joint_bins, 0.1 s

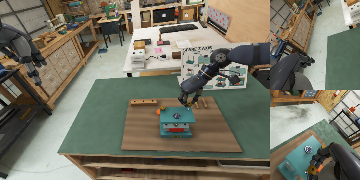R joints 58 66 -78 102 103 -49 -52, 465 -255 193, 0 0 -100, 27 96 0, 17, tips 15 30 124, 24 63 125, 6 61 125, -10 43 56, -22 42 51. L joints 85 45 -56 102 62 -96 46, 584 221 497, 0 0 -100, -100 0 0, 96, tips 15 12 123, 21 -106 124, 4 -106 125, -13 -107 122, -28 -104 102. Torso joints 907. Base. Camera 188 97 646, 72 -26 -64, -44 -89 -13

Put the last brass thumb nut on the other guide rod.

127 127 128 126 128 129 127 6 128 128 128 128 128 128 128 128 128 128 128 128 128 128 128 128 128 128 128 128 128 128 255 128 128 128 128 128 128 128 128 128 128 128 128 128 128 128 128 128 128 128
